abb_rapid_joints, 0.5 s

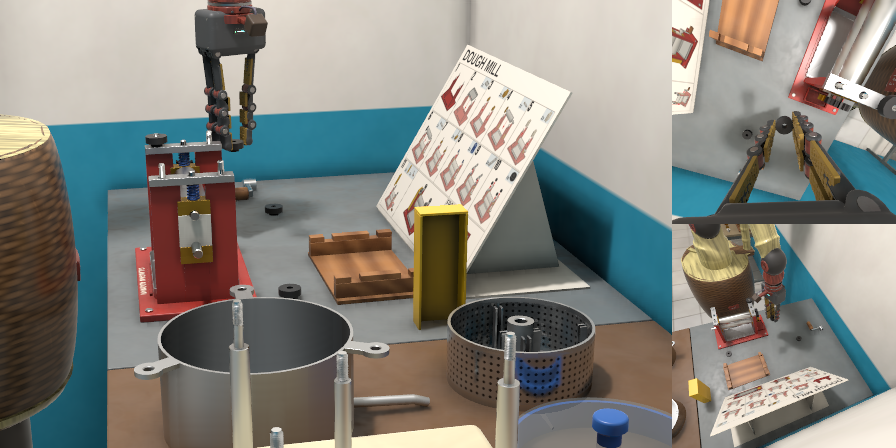R joints -18 3 37 109 1 31 -90, 447 137 168, -1 1 -100, -96 -29 0, 27. Torso joints 262. Camera 126 -1412 523, 28 91 -30, 95 -30 -1
MoveAbsJ [-17.8,3.3,36.7,109.2,1.0,30.8,-89.9], vmax, fine, tool0;
g_MoveTo 27.0;
Set_torso [262.1];

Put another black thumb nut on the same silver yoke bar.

MoveAbsJ [-14.2,-4.4,34.3,114.3,0.3,36.2,-140.0], vmax, fine, tool0;
g_MoveTo 18.1;
